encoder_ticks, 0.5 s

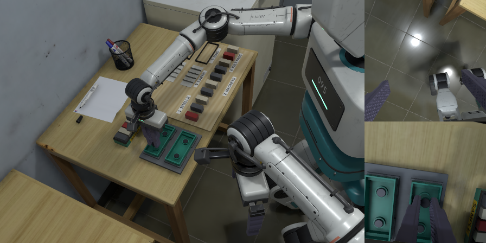R joints 92 17 -109 55 -78 76 -19, 601 -162 53, 0 0 -100, 82 -58 0, 17. L joints 127 49 -101 111 118 -98 61, 385 214 299, 0 0 -100, 0 -100 0, 128. Torso joints 306. Base. Camera 493 542 1036, 0 -62 -79, -99 13 -10
3091,2244,804,2668,1166,2909,1829,17,3489,2611,902,3305,3393,932,2741,128,306,0,0,2048

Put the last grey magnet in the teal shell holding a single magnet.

3067,2238,799,2658,1157,2888,1827,14,3489,2610,902,3305,3393,932,2741,128,306,0,0,2048
